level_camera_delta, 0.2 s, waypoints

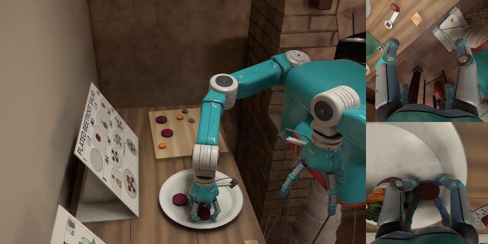R 66 817 761, 1 100 0, -61 1 -79, 44, tips 0 -28 123, 29 0 124, 0 29 123, -29 0 123. L 298 558 595, 0 100 0, -24 0 97, 126, tips 0 73 123, 73 0 123, 0 -73 123, -73 0 123. Base. Camera 835, 0 54 84, 100 0 0

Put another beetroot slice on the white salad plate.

R500497500500500500507t500496500i504500499m500504500r496500500 L500500500 B500500500
